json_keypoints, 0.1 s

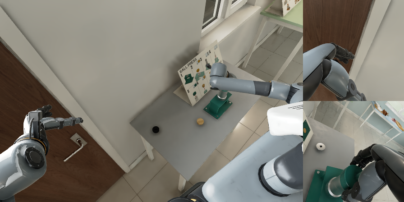R 486 -453 229, -1 1 -100, -21 -98 0, 57, tips 16 9 124, 27 83 125, 6 83 125, -14 42 57. L 496 345 681, 41 -62 -66, -81 -59 5, 96, tips 17 13 122, 29 -106 123, 6 -107 125, -18 -107 121. Camera 109 230 1102, 52 -24 -82, -55 -83 -10
{"right": {"points": [486.9, -453.3, 348.6, 494.0, -415.0, 228.8, 477.9, -490.2, 228.5], "thumb": [15.9, 9.3, 123.7], "index": [26.8, 82.7, 125.2], "middle": [5.6, 82.7, 125.1], "ring": [-13.5, 42.4, 57.1]}, "left": {"points": [446.2, 419.7, 760.3, 449.0, 310.7, 683.6, 542.4, 379.2, 677.6], "thumb": [16.9, 12.7, 121.9], "index": [29.1, -106.0, 123.5], "middle": [5.6, -107.0, 124.6], "ring": [-18.0, -107.0, 121.0]}}

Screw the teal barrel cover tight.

{"right": {"points": [485.3, -453.4, 348.5, 473.2, -408.9, 229.1, 495.0, -495.3, 228.0], "thumb": [15.9, 4.5, 123.7], "index": [27.8, 89.3, 125.2], "middle": [5.6, 90.4, 125.1], "ring": [-13.5, 40.8, 62.7]}, "left": {"points": [444.1, 419.3, 761.3, 447.1, 310.3, 684.5, 540.6, 378.8, 678.6], "thumb": [16.8, 12.6, 122.0], "index": [29.1, -105.9, 123.5], "middle": [5.6, -106.9, 124.6]}}
